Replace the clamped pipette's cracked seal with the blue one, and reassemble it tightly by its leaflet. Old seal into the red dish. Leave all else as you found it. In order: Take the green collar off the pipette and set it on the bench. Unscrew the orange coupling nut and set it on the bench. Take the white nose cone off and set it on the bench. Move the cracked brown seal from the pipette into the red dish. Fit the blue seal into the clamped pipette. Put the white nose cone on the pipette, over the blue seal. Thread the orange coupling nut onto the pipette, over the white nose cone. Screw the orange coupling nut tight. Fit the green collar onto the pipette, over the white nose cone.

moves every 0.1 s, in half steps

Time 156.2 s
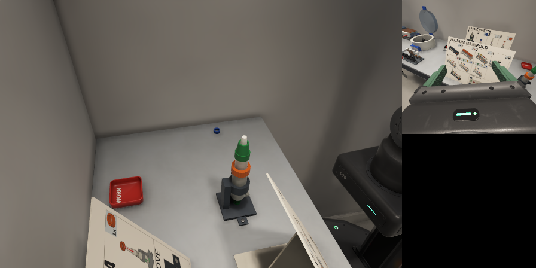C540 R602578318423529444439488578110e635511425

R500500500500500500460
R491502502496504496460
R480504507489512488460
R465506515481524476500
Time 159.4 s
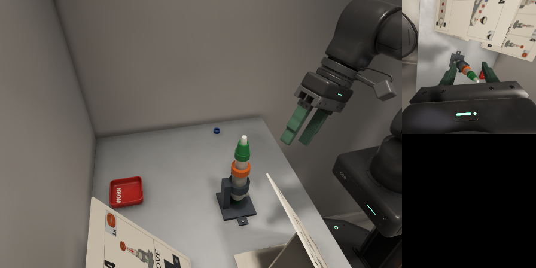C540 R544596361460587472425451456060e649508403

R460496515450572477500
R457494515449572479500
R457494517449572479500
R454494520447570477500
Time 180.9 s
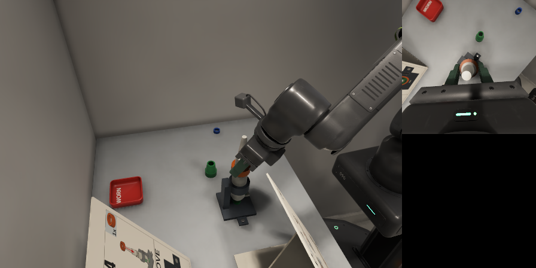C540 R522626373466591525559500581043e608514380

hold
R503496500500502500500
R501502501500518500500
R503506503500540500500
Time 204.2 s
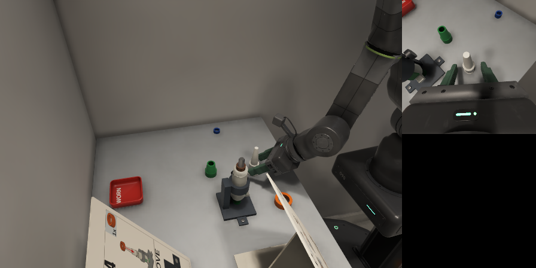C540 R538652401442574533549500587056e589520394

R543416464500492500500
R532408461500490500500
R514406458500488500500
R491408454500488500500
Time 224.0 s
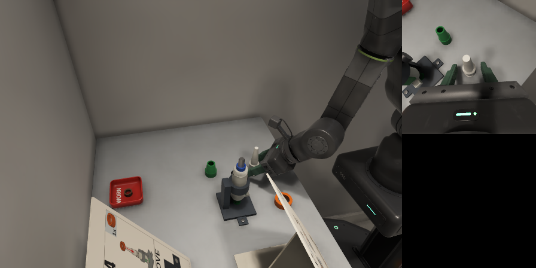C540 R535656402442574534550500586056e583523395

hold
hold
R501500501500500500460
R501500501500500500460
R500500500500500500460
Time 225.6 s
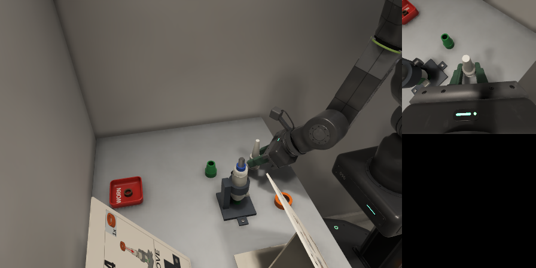C540 R535647402442574533550500587028e595517395

R491392478503494503500
R483390467501492504500
R476398452501490504500
R471408440503486503500
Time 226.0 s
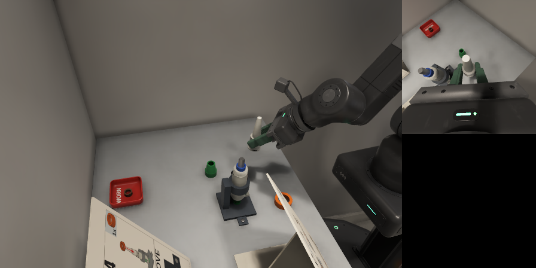C540 R531623395438572530544501590028e620509392

R467424433503484500500
R464442430500482500500
R464464433499484499500
R470482443499486496500
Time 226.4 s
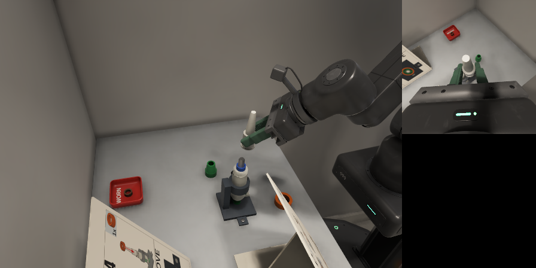C540 R524610379435572522532500595028e626509391

R478502461499490496500
R488512478497494497500
R495510491499496499500
hold
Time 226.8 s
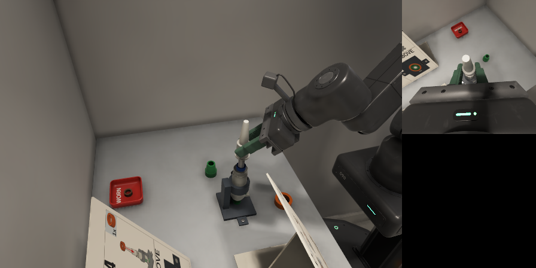C540 R521612373435574518527500596028e622509389

hold
hold
hold
R503512500
R503526500
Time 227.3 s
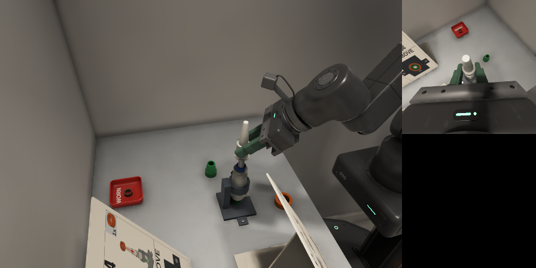C540 R521613373435574518527500596028e622509389

R501532501
R500528500
R500522500
R501514501
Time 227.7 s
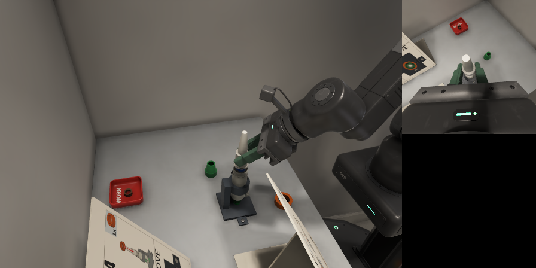C540 R520619373435574518527500596028e617511387

R501510501
R503510500
R500510500
R500508500
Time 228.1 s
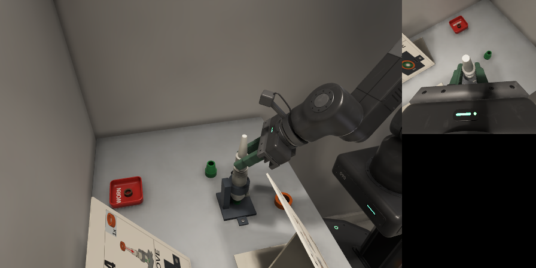C540 R521621373435574518527500596028e615511386

R501506501
hold
hold
R501502501501500499528
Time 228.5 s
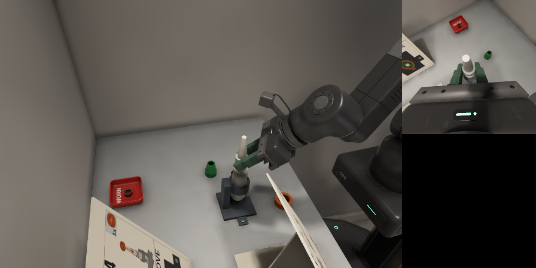C540 R521622373435574518527500596028e614511386

hold
hold
hold
hold
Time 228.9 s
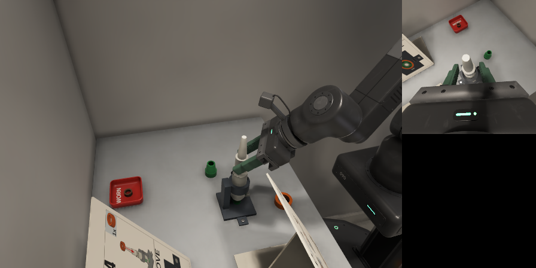C540 R521622373436574518527499596056e614511386

hold
hold
hold
R522494494499502499500
R543494488497506494500
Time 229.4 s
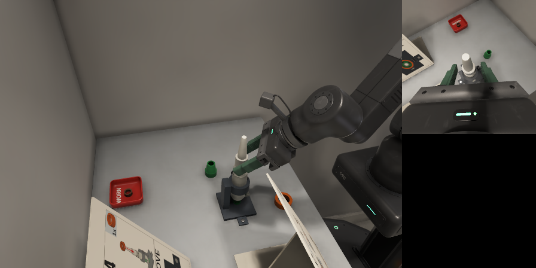C540 R521622373436574519527499596056e616511386

R567506485496510490500
R584526486495514486500
R590544492492518483500
R586558500491520478514
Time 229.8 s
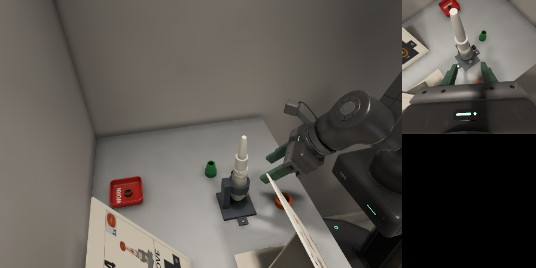C540 R539627370446581521537500593056e622510385

R572568511491520478500
R554570519491518481500
R533564519492514485500
R519556515495508488500
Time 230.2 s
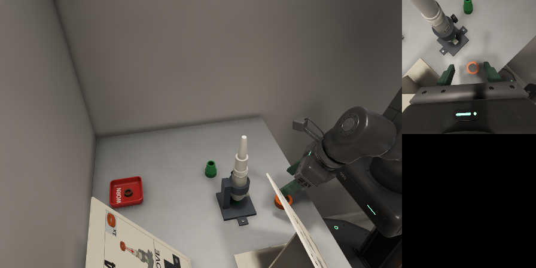C540 R551641373460589522549500587070e617511381

R508542512496504493500
R504528507
R503514503
hold
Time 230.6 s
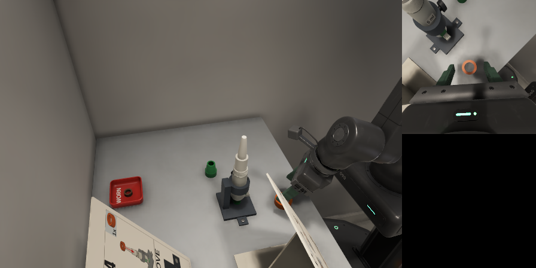C540 R552648375463591522551500586070e610514378

hold
hold
hold
R500520500
R500540500
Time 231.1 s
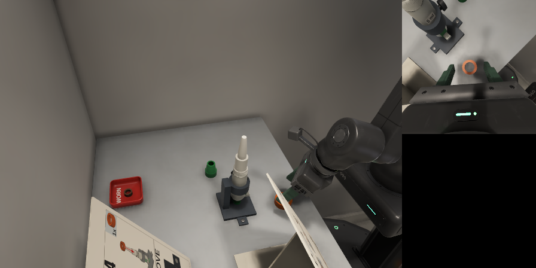C540 R552650375463591521550500586070e608514377

R499544501
R500536500
R501526501
R503518500
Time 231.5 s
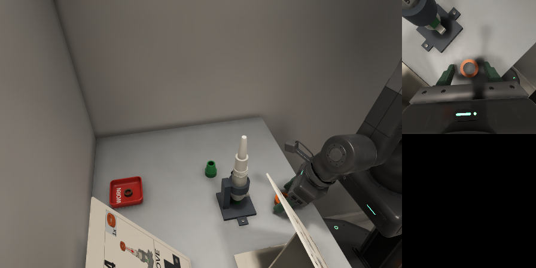C540 R552658375463591522550500586070e598519374

R503510500
hold
hold
R501498501500500500460
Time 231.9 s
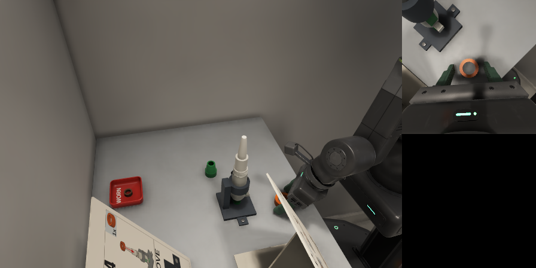C540 R552659375464591521550500586070e596520374

R501498501500500500460
R500500500500500500460
hold
R500498500500500500460
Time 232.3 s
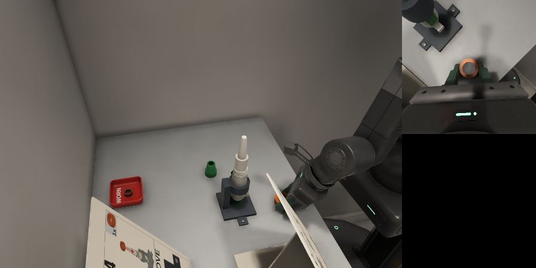C540 R552659374464591522550500586043e596520374

R501498501500500500490
R501500501500500500490
R501500501500500500490
hold
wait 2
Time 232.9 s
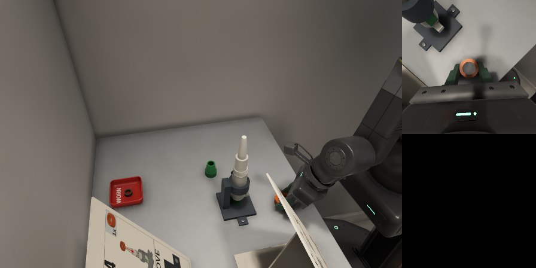C540 R552659375464591522550500586043e596520374

hold
R500478500
R499452501
R499426501
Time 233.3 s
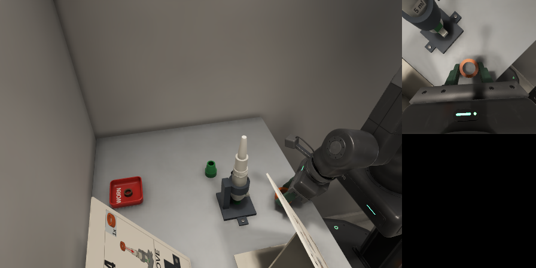C540 R552652375464591521550500586043e603517375

R499406501501500501500
R496394501501498501500
R490388501500496500500
R484386501501494499500
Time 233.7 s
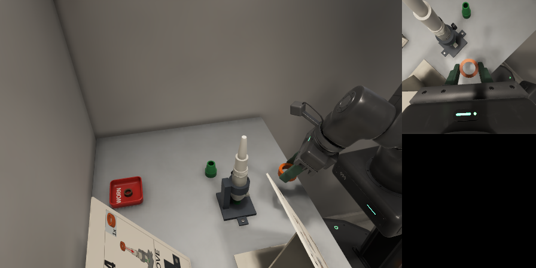C540 R550629375463591520548501588043e625509387

R479388500501490499500
R469390501500486500500
R456394502500484500500
R443402500501480501500
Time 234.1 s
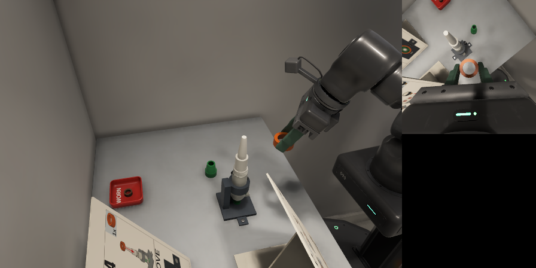C540 R544608375461591517540500592043e638508397

R431414498501474501500
R422438497500468500500
R420466494500468500500
R435498494501474501500
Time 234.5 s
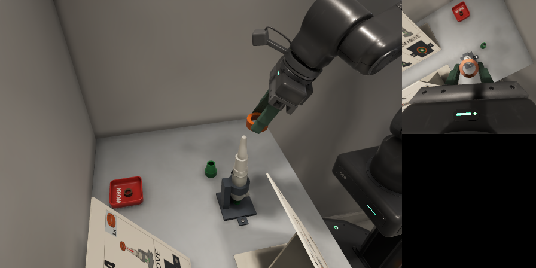C540 R528594374459591508519500598043e633508395

R455522495501480501500
R479542497
R494556500
R501558499
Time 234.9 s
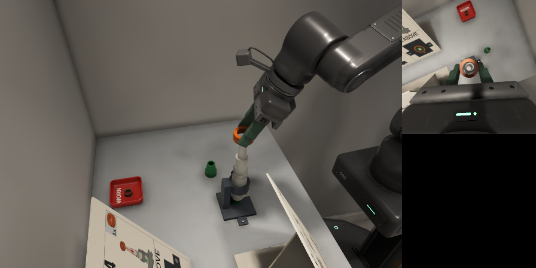C540 R521604373458591505511500599043e626509391

R503554500
R503542500
R501526501
R501512501
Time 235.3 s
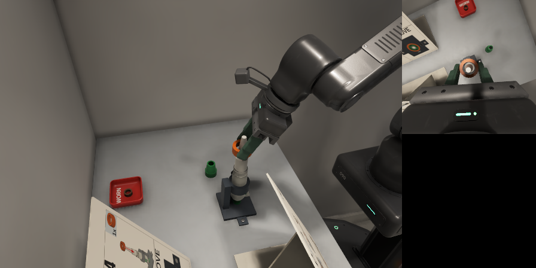C540 R521612373458591505511500599043e621509389

hold
R503500500
hold
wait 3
R501514501
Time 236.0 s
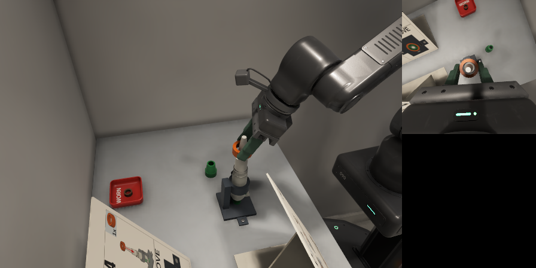C540 R521613373458591505511500599043e621509389

R503530500
R501534499
R501530499
R501532501
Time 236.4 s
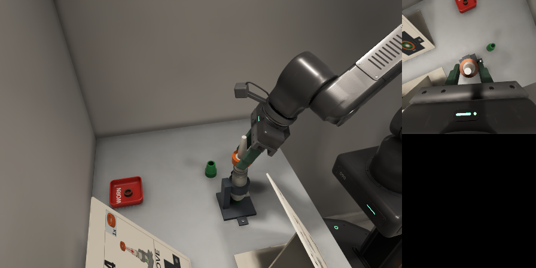C540 R522619373458591505511500599043e617510387

R501532501
R501530501
R501526499
R501514499
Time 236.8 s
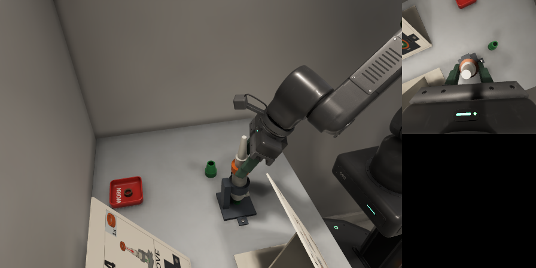C540 R522626373458591505511500599043e613512385

hold
hold
R500502503500516500500
R500502503499538499500
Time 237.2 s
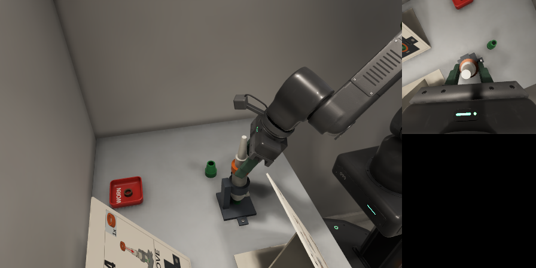C540 R522626373458591507515500599043e612512385

R500502503499564499500
R501502504500586500500
R501502504500596500500
R501502504499600501500
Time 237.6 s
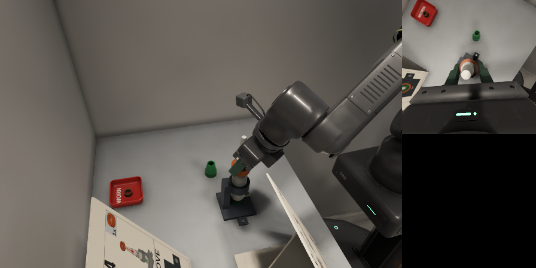C540 R522626373472591531574500567043e607514379

R503502503499602501500
R504502504500602500500
R504502504500600500500
R504502504500600500500
